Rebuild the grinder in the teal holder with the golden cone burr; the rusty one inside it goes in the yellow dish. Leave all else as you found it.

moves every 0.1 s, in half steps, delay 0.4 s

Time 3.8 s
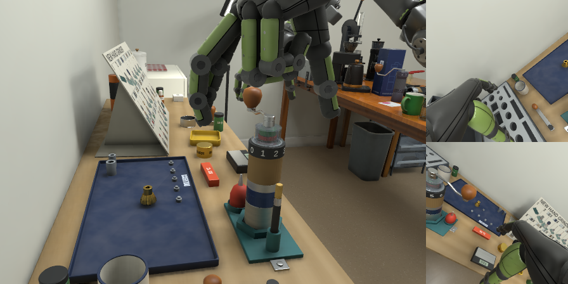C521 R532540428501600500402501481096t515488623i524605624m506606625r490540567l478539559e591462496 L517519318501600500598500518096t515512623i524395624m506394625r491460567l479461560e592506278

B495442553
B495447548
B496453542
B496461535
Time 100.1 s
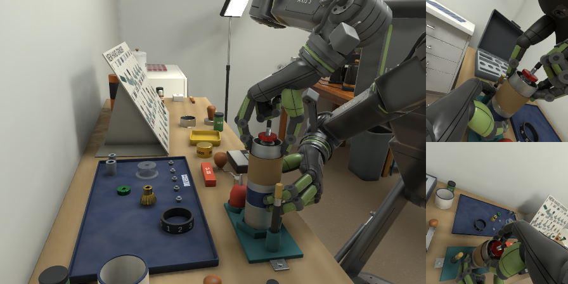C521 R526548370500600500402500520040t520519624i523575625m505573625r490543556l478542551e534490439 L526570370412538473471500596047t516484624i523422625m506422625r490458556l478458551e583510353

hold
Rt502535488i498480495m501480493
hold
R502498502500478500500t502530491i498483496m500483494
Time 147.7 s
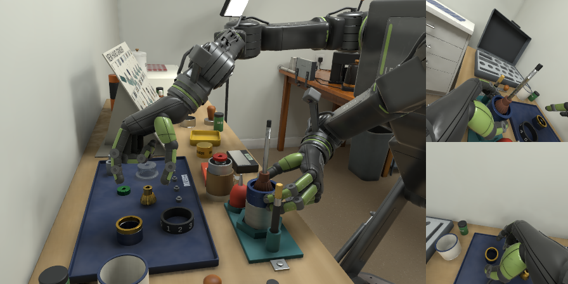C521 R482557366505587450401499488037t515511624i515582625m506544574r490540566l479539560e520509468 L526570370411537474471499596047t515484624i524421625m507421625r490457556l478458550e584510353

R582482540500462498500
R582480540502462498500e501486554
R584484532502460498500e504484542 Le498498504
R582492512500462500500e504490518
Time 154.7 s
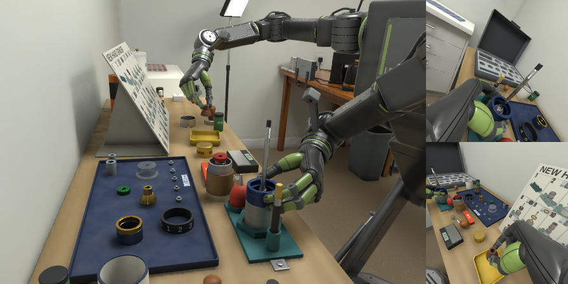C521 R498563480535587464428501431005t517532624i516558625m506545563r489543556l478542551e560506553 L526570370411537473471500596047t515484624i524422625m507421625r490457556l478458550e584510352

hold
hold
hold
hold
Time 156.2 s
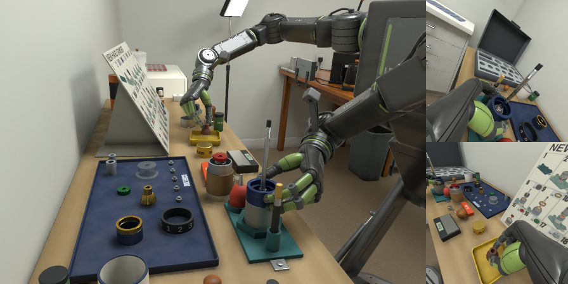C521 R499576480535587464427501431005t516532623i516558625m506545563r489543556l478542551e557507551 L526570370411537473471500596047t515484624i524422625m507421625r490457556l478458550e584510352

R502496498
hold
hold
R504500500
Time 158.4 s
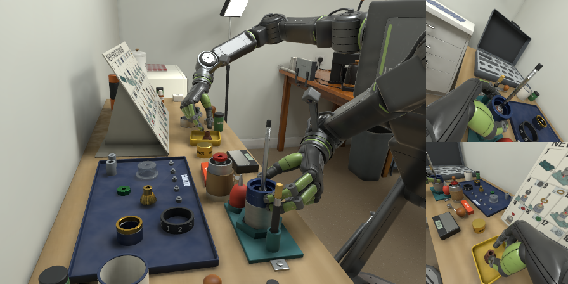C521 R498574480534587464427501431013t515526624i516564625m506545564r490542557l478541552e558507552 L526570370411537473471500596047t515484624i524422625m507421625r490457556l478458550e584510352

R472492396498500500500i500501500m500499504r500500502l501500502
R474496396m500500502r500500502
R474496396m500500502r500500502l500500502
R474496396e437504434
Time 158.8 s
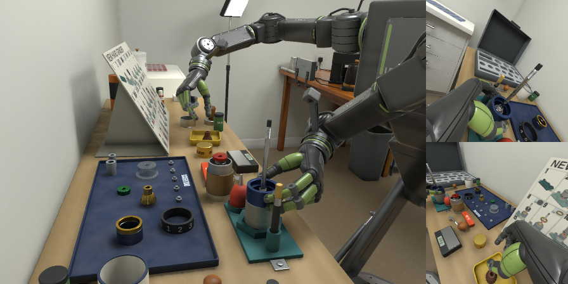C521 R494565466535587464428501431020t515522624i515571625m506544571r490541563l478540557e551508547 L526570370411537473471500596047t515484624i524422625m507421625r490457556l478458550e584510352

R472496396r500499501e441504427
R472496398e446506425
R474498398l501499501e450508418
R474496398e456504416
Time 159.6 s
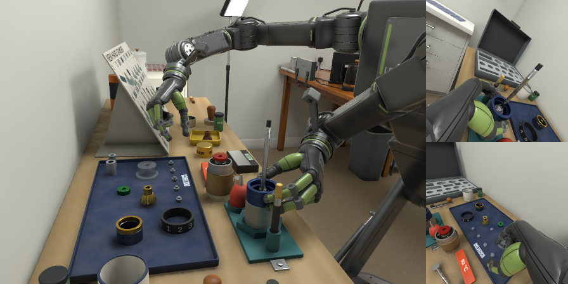C521 R482564422535586464428501431020t515522624i515572625m506544574r490540566l479539560e526512516 L526570370411537473471500596047t515484624i524422625m507421625r490457556l478458550e584510353

R483506429
R489516449
R495518472
R499518490
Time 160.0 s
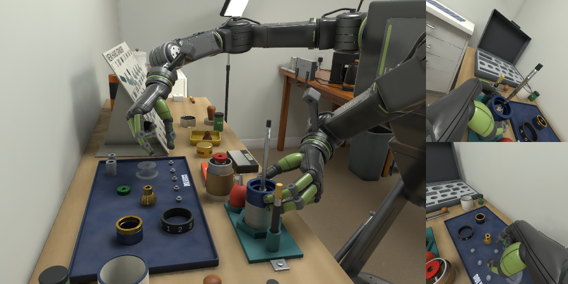C521 R475564399535586464428501431020t515522624i515572625m506544574r490540566l479539560e520513496 L526570370411537474471500596047t515484624i524422625m507421625r490457556l478458550e584510353

hold
hold
R502496500
R502498500
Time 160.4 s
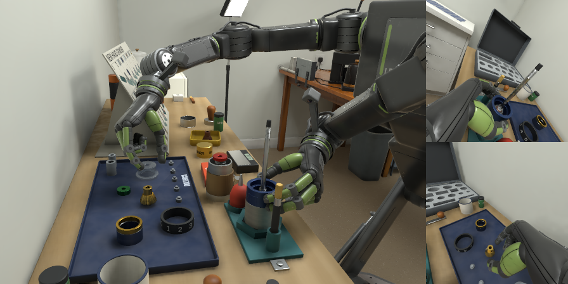C521 R473568394535586464428500431020t515522624i515572625m506544574r490540566l479539560e519516488 L526570370411537474471500596047t515484624i524422625m507421625r490457556l478458550e584510353

hold
R503502494
R503504490
R502510484
R500514482
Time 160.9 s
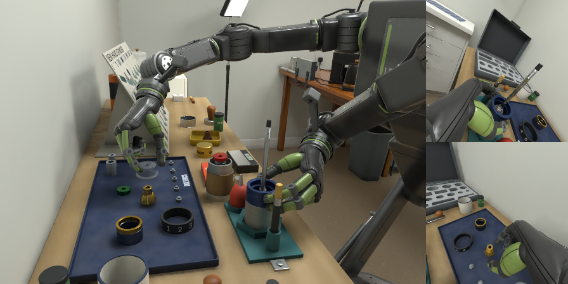C521 R473569393535586464428500431020t515522624i515572625m506544574r490540566l479539560e519516488 L526570370411537473471500596047t515484624i524422625m507421625r490457556l478458550e584510353

R502518478
R502520478
R502522482
R501520492
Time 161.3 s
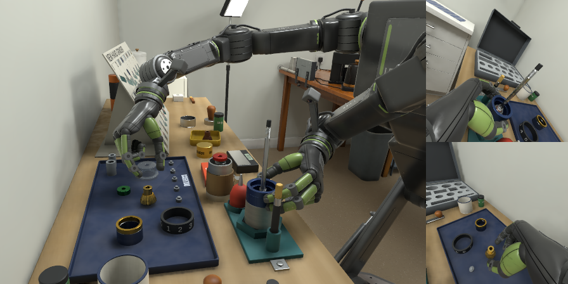C521 R473571390535586464428500431020t515522624i515572625m506544574r490540566l479539560e519518484 L526570370411537473471500596047t515484624i524422625m507421625r490457556l478458550e584510353

R502514498
R502506500
R504502500
hold
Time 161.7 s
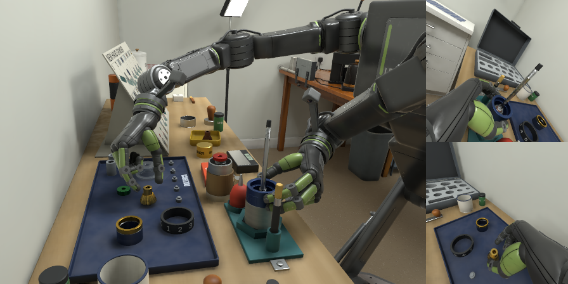C521 R473576387535586464428500431020t515522624i515572625m506544574r490540566l479539560e520521479 L526570370411537474471500596047t515484624i524422625m507421625r490457556l478458550e584510353

hold
hold
hold
Rt500506500i500495500
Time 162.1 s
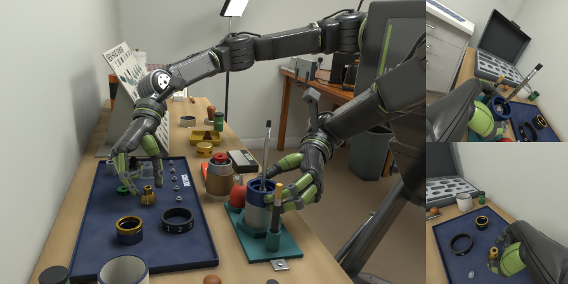C521 R473578387535586464428500431020t515522624i515572625m506544574r490540566l479539560e520522479 L526570370411537473471500596047t515484624i524422625m507421625r490457556l478458550e584510353

Rt500512500i500489501
Rt500512500
Rt500502499i500498499
Rt501507498i501493498m500500499r500500499l500501499
Rt501511497i502489497m500500497r500500497l501500497
Rt501513497i502488497l501500497
Rm500500497r500500497l501500497
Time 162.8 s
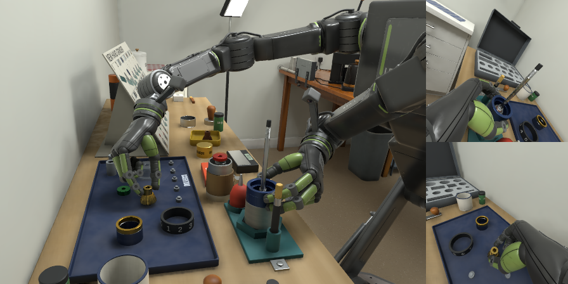C521 R473578387535586464428500431005t515533625i515562626m506544574r490540566l479539560e520522479 L526570370411537473471500596047t515484624i524422625m507421625r490457556l478458550e584510353

Rm500500497r500500497l501500497
Rm500500497r500500497
Rm500500497r500500497l500500498
hold
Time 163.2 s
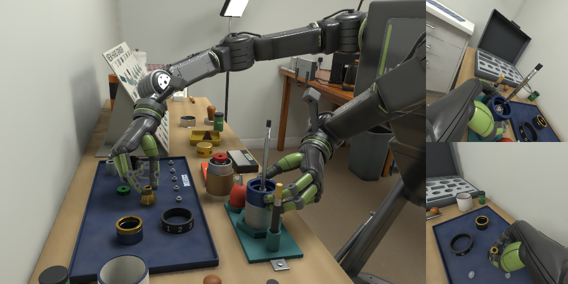C521 R473578387535586464428500431003t515535624i516561625m507544571r490540563l479539556e520522479 L526570370411537473471500596047t515484624i524422625m507421625r490457556l478458550e584510353

Rm500500497r500501497l500501498
hold
Rm500500497
R504494500m500500497r500501499l500501499
R504488500
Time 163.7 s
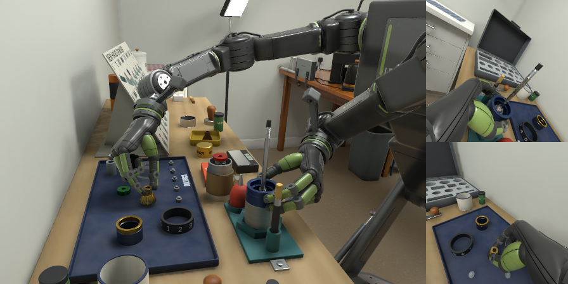C521 R473578387535586464428500431003t515535624i516561625m507544566r490540558l479540553e520522479 L526570370411537473471500596047t515484624i524422625m507421625r490457556l478458550e584510353

R502474500
R502458500m500501499r499501499l500501499e496474502
R502440500e497464508
R502424500e497462508
R512412499e495456511
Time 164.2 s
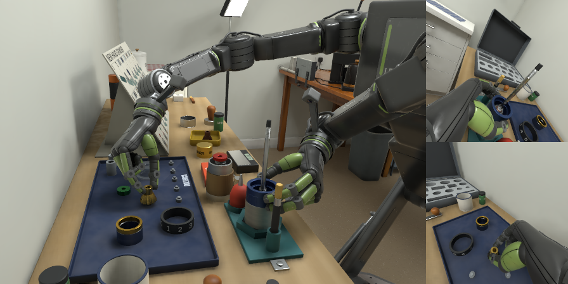C521 R473576387535587464428500431003t515535624i516561625m507544563r490541557l478541551e520521480 L526570370411537473471500596047t515484624i524422625m507421625r490457556l478458550e584510353

R525402493e498446516
R545408488e498446518 Le500500498
R566418479e502444518
R580432476500500500500
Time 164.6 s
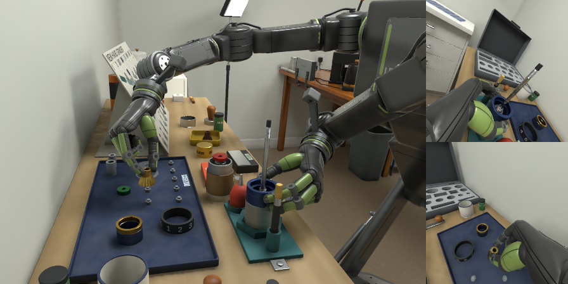C521 R473563387535586464428500431004t515535624i516561625m507545562r490542556l478542551e519512482 L526570370411537473471500596047t515484624i524422625m507421625r490457556l478458550e584510353

R584432474
R584434474
R584432474
R588440473
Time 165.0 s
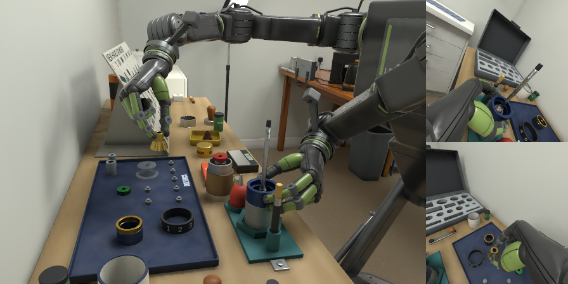C521 R484545384535586464428500431004t515535624i516561625m507545562r490542556l478542551e519499487 L526570370411537473471500596047t515484624i524422625m507421625r490457556l478458550e584510353

R592450471500500500500e511450487
R590464471
R586480474t502511497r500501500
R572498479
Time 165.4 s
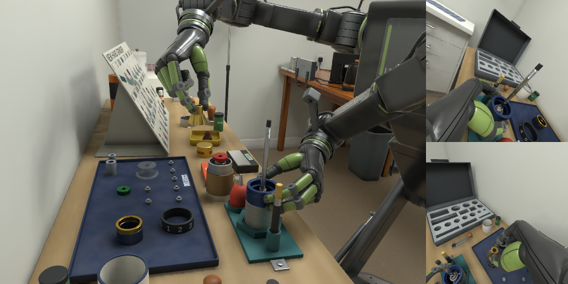C521 R504530377534586463428500431004t515535624i516561625m507545562r490542556l478542551e521489487 L526570370411537473471500596047t515484624i524422625m507421625r490457556l478458550e584510353

R553508483
R533512489
R518510494
R506506499
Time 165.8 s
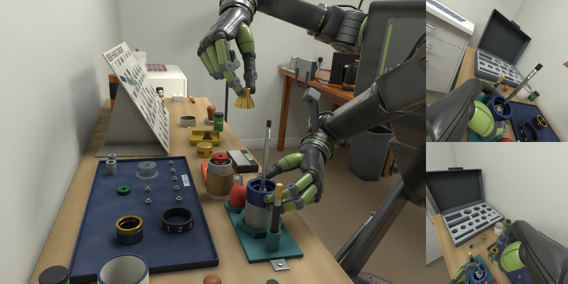C521 R520525372534587464428500431004t515535624i516561625m507545562r490542556l478542551e523482483 L526570370411537473471500596047t515484624i524422625m507421625r490457556l478458550e583510353

hold
hold
Lt501469492i498516497m499517495
hold
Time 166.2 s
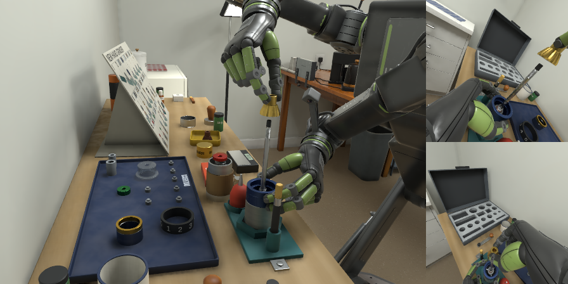C521 R525528370535586464428500431004t515535624i516561625m507545562r490543556l478542551e523482482 L526570370411537473471500596047t515484624i524422625m507421625r490457556l478458550e583510353

hold
R502498498
R502500498
R504504500
R504506500
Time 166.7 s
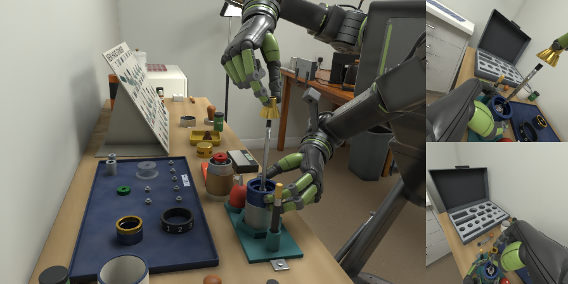C521 R525528371535586464428500431004t515535624i516561625m507545562r490543556l478542551e523482482 L526570370411537473471500596047t515484624i524422625m506422625r490457556l478458550e583510353

R502508500
R502508500
R502508500
hold
R504502500
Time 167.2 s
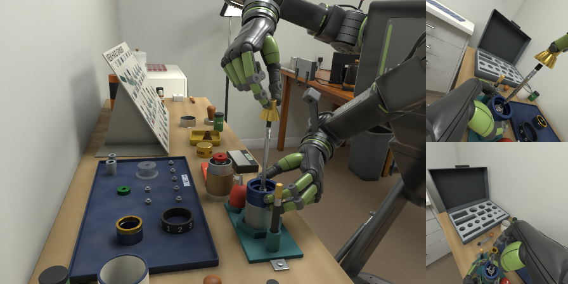C521 R525530370535586464428500431004t515535624i516561625m507545562r490543556l478542551e522483481 L526570370411537473471500596047t515484624i524422625m506422625r490457556l478458550e583510353

hold
hold
hold
hold
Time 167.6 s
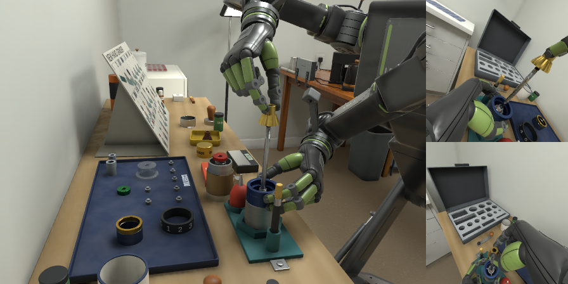C521 R525531370535586464428500431004t515535624i516561625m507545562r490543556l478542551e522483481 L526570370411537473471500596047t515484624i524422625m506422625r490457556l478458550e583510353

hold
R502498502
hold
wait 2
R504508500
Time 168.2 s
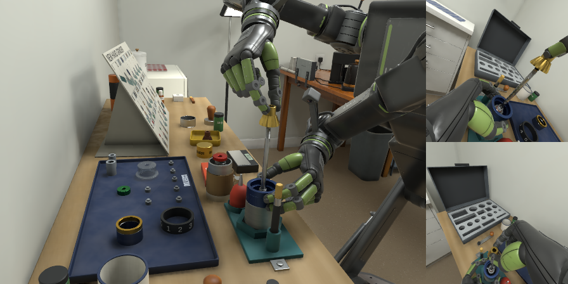C521 R525532370535586464428500431004t515535624i516561625m507545562r490543556l478542551e522484481 L526570370411537473471500596047t515484624i524422625m506422625r490457556l478458550e583510353

R504520500e498506496
R502536500e497510494
R502546500
R502560500
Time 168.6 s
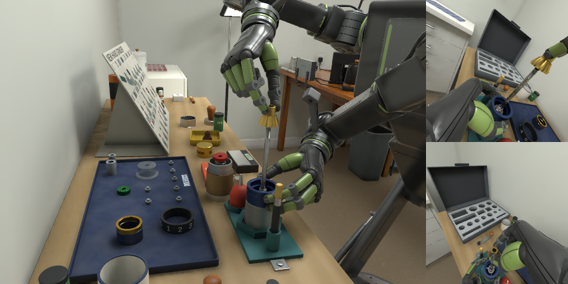C521 R525532370535586464428500431004t515535624i516561625m507545562r490543556l478542551e522484481 L526570370411537473471500596047t515484624i524422625m506422625r490457556l478458550e583510353

R502566498
R502566500
R502560500
R504548500e495528494
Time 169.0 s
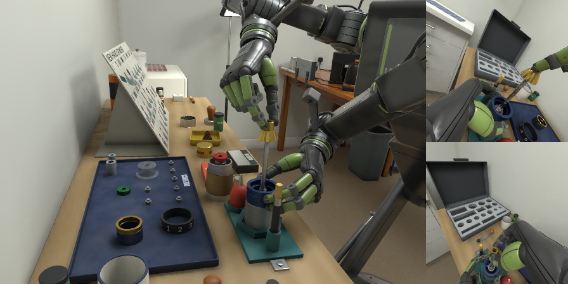C521 R525543370535586464428500431004t515535624i516561625m507545562r490543556l478542551e521488480 L526570370411537473471500596047t515484624i524422625m506422625r490457556l478458550e583510353

R504536500e497520494
R502522500e499512492
R502514500 Lt500469492m500516495
hold
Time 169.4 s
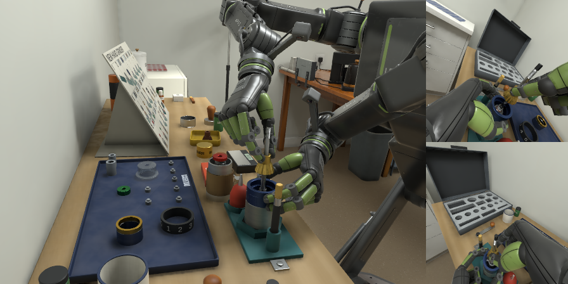C521 R525555370535586464428500431004t515535624i516561625m507545562r490543556l478542551e519496479 L526570370411537473471500596047t515484624i524422625m506422625r490457556l478458550e583510353

hold
hold
Rt501506498i500495498
R504498500t499500500i500499500
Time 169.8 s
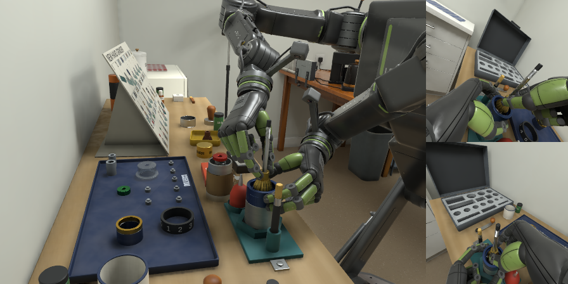C521 R525560370535586464428500431004t515535624i516561625m507545562r490543556l478542551e519498478 L526570370411537473471500596047t515484624i524422625m507422625r490457556l478458550e583510353

Rt500498500i500502500
Rt500496500i500504500
R502498500t500489500i500510500m500500502r500499502l500499501
Rt500478500i500521500m500497504r500497503l501497503
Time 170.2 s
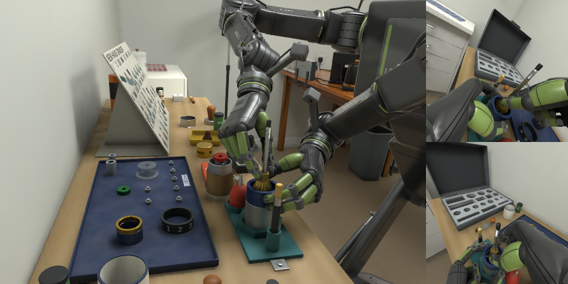C521 R525560370535586464428500431005t515534624i515562625m507545562r490543556l478542551e519498478 L526570370411537474471500596047t515484624i524422625m507421625r490457556l478458550e583510353

Rt500480500m500498507r500498506l500499504
Rm500499507r500499504l500499503
Rm499500506l501499505
Rm499501504r500500502l501499504
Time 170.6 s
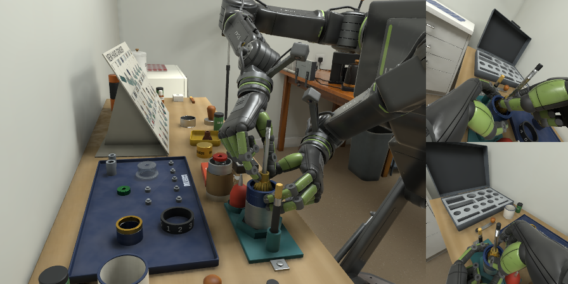C521 R525560370535586464428500431022t515522625i515574626m507544565r490541558l478540552e519498478 L526570370411537474471500596047t515484624i524422625m507421625r490457556l478458550e583510353

Rm500501503l501500504
Rr500500502l500500502
R502496500m500500501r500500502
R502492500r500500502
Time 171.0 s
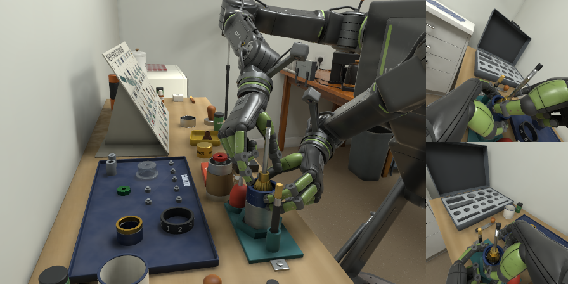C521 R525560370535586464428500431040t515509625i515584625m506543573r490540563l479539558e519498478 L526570370411537474471500596047t515484624i524422625m507421625r490457556l478458550e583510353

R502480502
R503466508
R498458524
R491458549
R473466555500508500500e505476554
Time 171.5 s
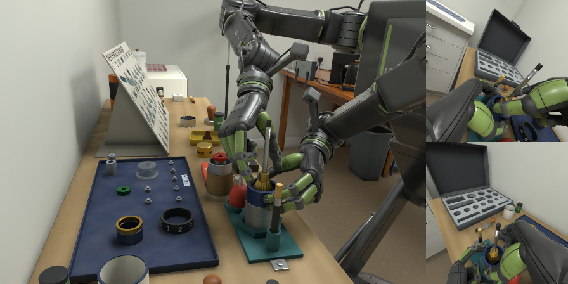C521 R525558370535586464428500431040t515509625i515584625m506544574r490540566l478539560e519497479 L526570370411537474471500596047t515484624i524422625m507422625r490457556l478458550e584510353

R448476539500522500500
R429490511500532500500
R420504486500536500500
R421512474500538500500
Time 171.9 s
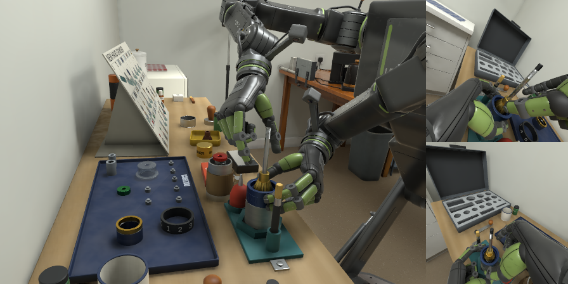C521 R523551377534586463427500432040t515509625i516584625m506544574r490540566l478539560e520492488 L526570370411537474471500596047t515484624i524422625m507421625r490457556l478458550e583510353

R421512470500538500500e497512452
R421512470500540502500e499512448
R423512471500540502500e500514442
R423512469498540500500e504514437
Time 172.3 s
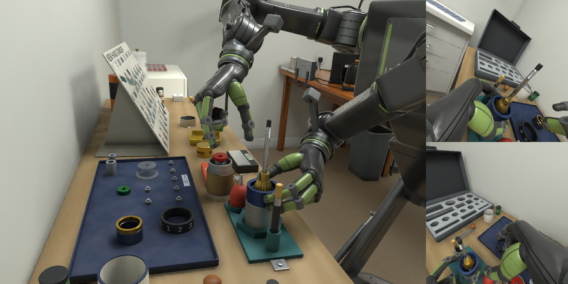C521 R507550378525586456413500451040t515509625i515584625m506544574r490540566l478539560e520493486 L526570370411537474471500596047t515484624i524422625m507421625r490457556l478458550e584510353

R423512469498540500500
R427522473500536502500
R437540476500532502500
R456554482500522502500
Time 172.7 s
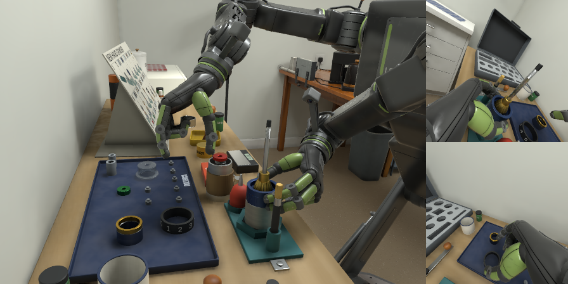C521 R489553372512586451403500478040t515509625i515584625m506544574r490540566l478539560e520496474 L526570370411537474471499596047t515484624i524422625m507421625r490457556l478458550e583510353

R481558490500512502500e510534461
R496550496
R502532500
R502518502500500500500
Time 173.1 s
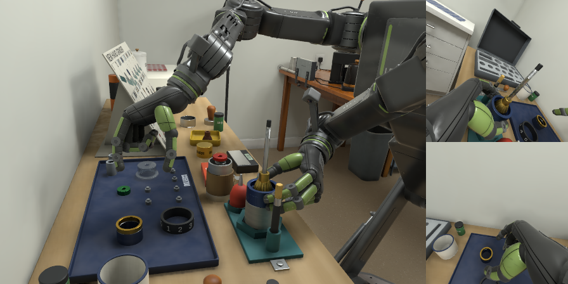C521 R472562366498586450400500504040t515509625i515584625m506544574r490540566l478539560e522503461 L526570370411537474471499596047t515484624i524422625m507421625r490457556l478458550e583510353

R502506500
hold
hold
hold
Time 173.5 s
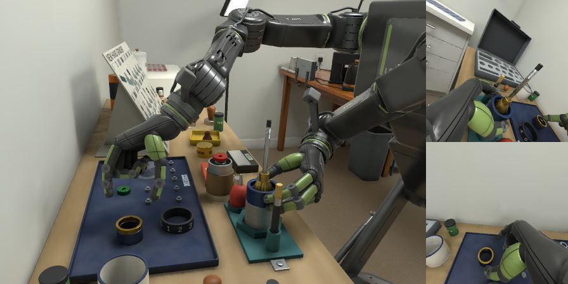C521 R471570366497586450400500506040t515509625i515584625m506544574r490540566l478539560e523507458 L526570370411537474471499596047t515484624i524422625m507421625r490457556l478458550e583510353

R504502496
R503506492
R503512486
R502518482
R502524480
